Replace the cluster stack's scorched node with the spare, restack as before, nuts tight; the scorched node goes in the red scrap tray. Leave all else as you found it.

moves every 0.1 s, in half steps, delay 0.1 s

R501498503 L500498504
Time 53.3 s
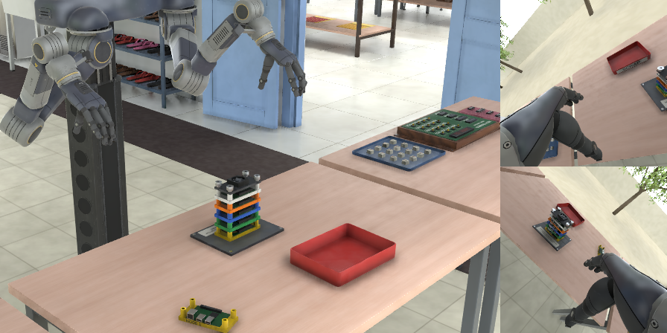C521 R403654695500600500585500447096t515488623i521606624m504606625r487607622l472604602e345662737 L521641760500600500415500553096t515512623i521394624m504394625r487393622l472396602e456645804

R501494503 L500494504
R498484503e500486500 L499486502e500486500
R498472503e501474503 L499474502e500474500
R498462503e502464501 L500462504e500462500
R500452504e500456496 L500452504e501454498
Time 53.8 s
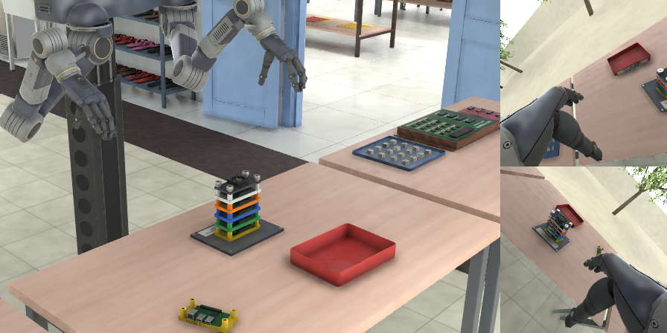C521 R403649695500600500585500447096t515488623i521606624m504606625r487607622l472604602e345659737 L521637760500600501415500553096t515512623i521394624m504394625r487393622l472396602e456642804

R501444503e500450493 L500446504e504450498
R501448503e500452496 L500448504e503452499
R500456504e500458500 L499454502e500456500
R498458503e500460500 L499458502e500458500
R499458502e500460500 L498458503e500460500
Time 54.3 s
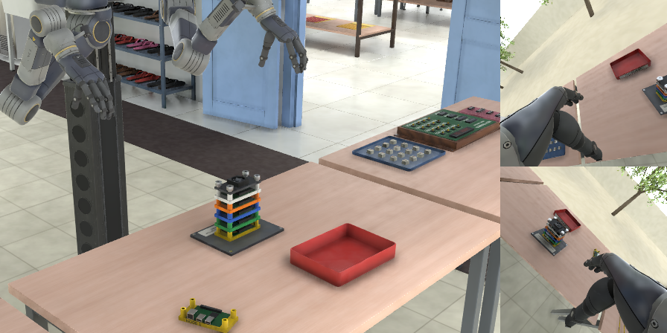C521 R403637695500600500585500447096t515488623i521606624m504606625r487607622l472604602e345646736 L521625760500600500415500553096t515512623i521394624m504394625r487393622l472396602e456629804

R501458503e501460498 L500458504e500460500
R500462504e502464501 L500462504e500462500
R500460504e500462500 L500460504e500460500
R498458503e500460500 L500460504e500460500
R498460503e502460501 L498460503e500460500
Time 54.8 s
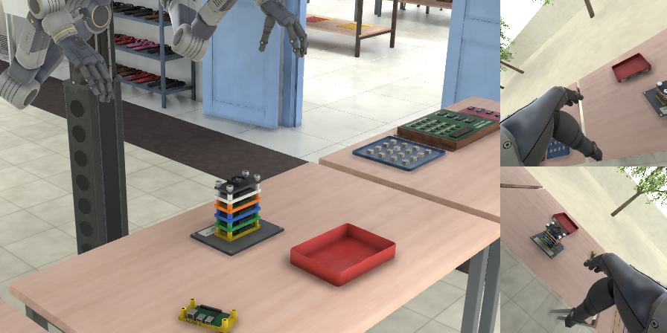C521 R403625695500600500585500447096t515488623i521606624m504606625r487607622l472604602e345636736 L521613760500600500415500553096t515512623i521394624m504394625r487393622l472396602e456618804

R498458503e502460501 L499458502e500460500
R501458503e500460500 L499458502e500458500
R501464503e501464503 L500466504e499464502
R500478504e503476507 L500478504e498476503
R500490504
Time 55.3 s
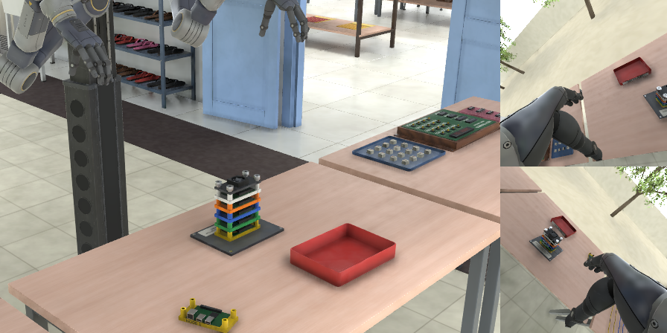C521 R403615695500600500585500447096t515488623i521606624m504606625r487607622l472604602e345625737 L521603760500600500415500553096t515512623i521394624m504394625r487393622l472396602e456608804

hold
hold
hold
hold
hold
B505497498
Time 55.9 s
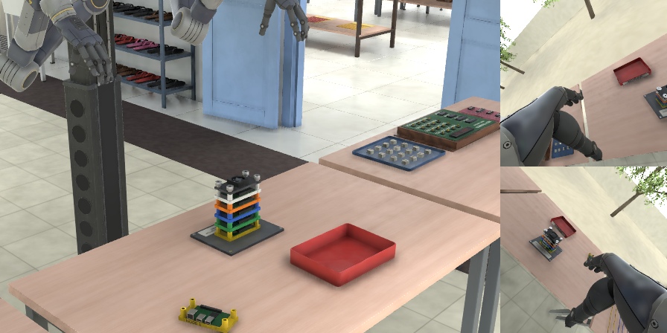C521 R403615695500600500585500447096t515488623i521606624m504606625r487607622l472604602e345624737 L521603760500600501415500553096t515512623i521394624m504394625r487393622l472396602e456607804

B512492495
B521486491
B530480488
B538475484
B543471482
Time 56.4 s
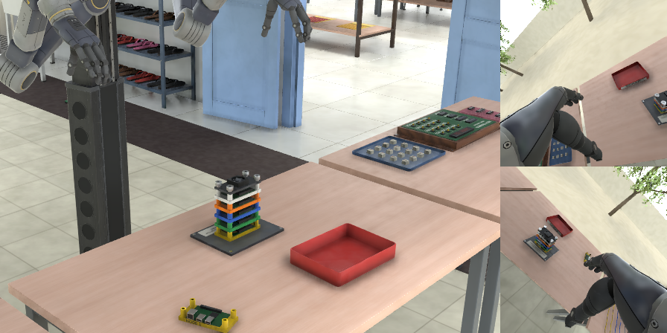C521 R403614687500600500584500445096t515488623i521606624m504606625r487607622l472604602e347623729 L523602749500600500416500555096t515512623i521394624m504394625r487393622l472396602e459606794

L501500498 B548468480
B551466479
B553464477
B554463477
B554464477
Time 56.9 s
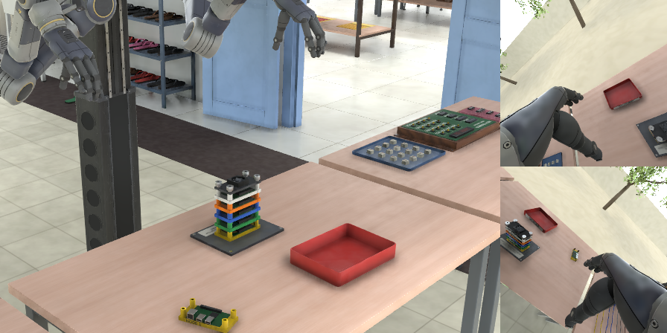C521 R404615656500600500579500439096t515488623i521606624m504606625r487607622l472604602e351623704 L529602709500600500421500561096t515512623i521394624m504394625r487393622l472396602e468606759

B552465478
B548467480
B543471482
B537476484
B531480487
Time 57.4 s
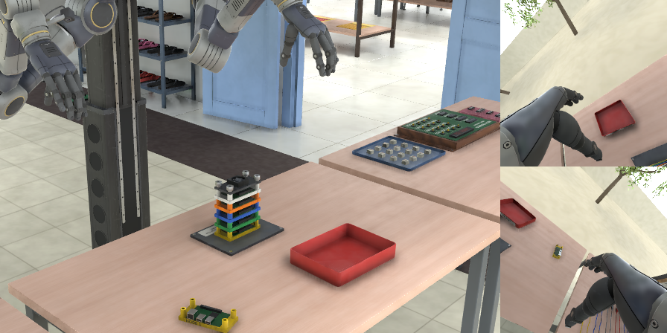C521 R402615624500600501574501433096t515488623i521606624m504606625r487607622l472604602e353624678 L531603667500600501426500567096t515512623i521394624m504394625r487393622l472396602e474607723

B523485490
B514491494
hold
hold
hold
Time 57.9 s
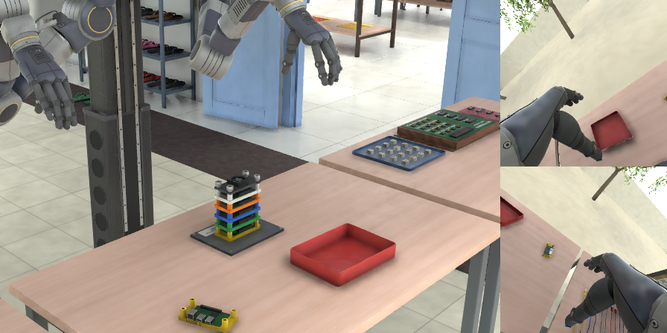C521 R401615612500600501572501430096t515488623i521606624m504606625r487607622l472604602e353624668 L530603651500600501428500570096t515512623i521394624m504394625r487393622l472396602e476607709

hold
hold
hold
R500500500 E509505
E532519
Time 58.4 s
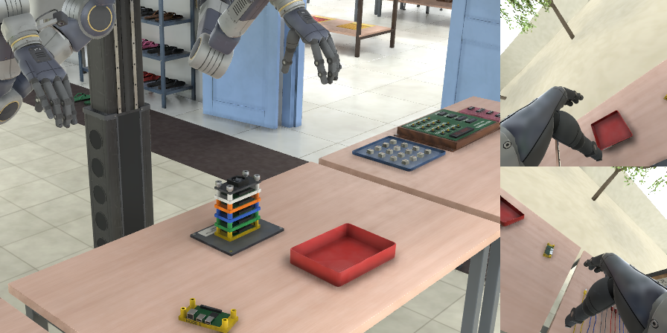C521 R401615613500600500572500430096t515488623i521606624m504606625r487607622l472604602e353623668 L530602652500600501428500570096t515512623i521394624m504394625r487393622l472396602e476606710

E562536
E585549
E588550
E568539
hold
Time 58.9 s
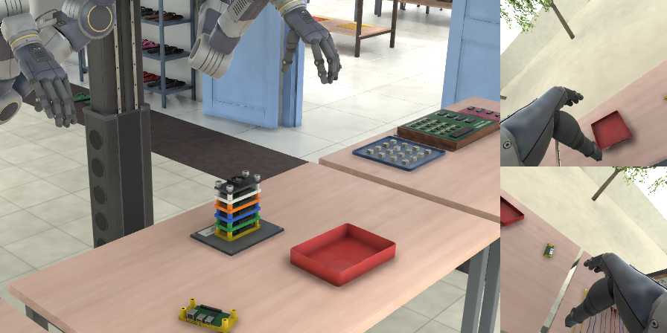C521 R401614614500600500572500430096t515488623i521606624m504606625r487607622l472604602e353624668 L530602653500600500428500570096t515512623i521394624m504394625r487393622l472396602e476606709

hold
hold
hold
hold
hold
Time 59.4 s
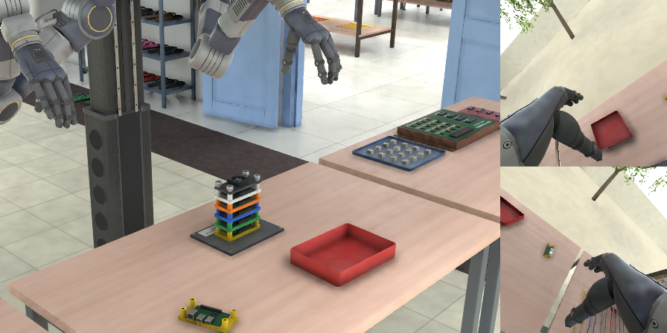C521 R401615614500600500572500430096t515488623i521606624m504606625r487607622l472604602e353624668 L530602652500600500428500570096t515512623i521394624m504394625r487393622l472396602e476606709

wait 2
Ri501500500r500492501l500499501
Ri502500500m501500500r500462496l502480507
Rm502500500r502438470l505448498
Rm502500500r503449450l507439471
Ri501500500r503477453l505462452
